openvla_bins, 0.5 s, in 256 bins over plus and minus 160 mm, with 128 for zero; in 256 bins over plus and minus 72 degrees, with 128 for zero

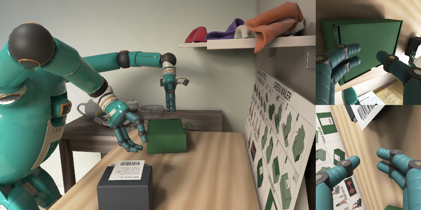R -53 111 814, 61 72 -32, -51 67 54, 25, tips 0 -22 145, 12 21 146, -12 21 146. L 56 4 1160, 3 88 -47, -2 -47 -88, 24, tips 0 21 146, 12 -20 147, -12 -20 147. Base. Camera 1192, -4 -98 -21

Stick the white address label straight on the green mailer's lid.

116 140 104 123 206 137 52 128 128 128 128 128 128 128 128 128 128 128 128 128 128 128 47 128 128 128 128 128 128 128 128 128 128 128 128
